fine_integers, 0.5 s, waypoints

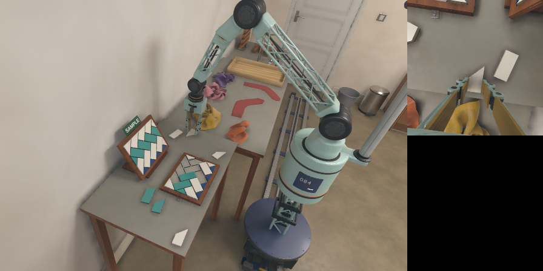R 8 -738 28, 0 0 -100, 1 -100 0, 41. Base. Camera 1214 -274 1084, -73 -23 -65, -38 92 10
845,-73802,2850,-31398,-233,-56,4101,0,0,0

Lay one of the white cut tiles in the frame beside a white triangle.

1532,-73658,5521,-31398,727,-56,3542,-9,-3,0
